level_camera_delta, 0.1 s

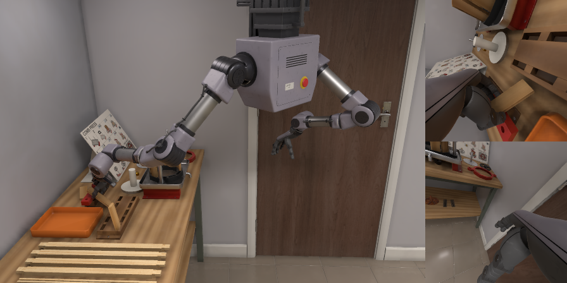R 338 725 1672, -5 99 -16, -67 9 73, 96, tips 15 -12 123, 26 105 124, 5 106 125, -16 106 122, -40 102 103. L -525 753 1366, -55 84 3, -23 -12 -96, 30, tips 15 -23 124, 22 -68 125, 5 -68 125, -11 -40 61, -27 -38 56. Base. Camera 815, -1 36 93, 100 3 0

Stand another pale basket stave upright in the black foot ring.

R500500500t500500500r500500500 L507476498502495493485t503469490i499517495m500516494r500500497l500500499 B500500500
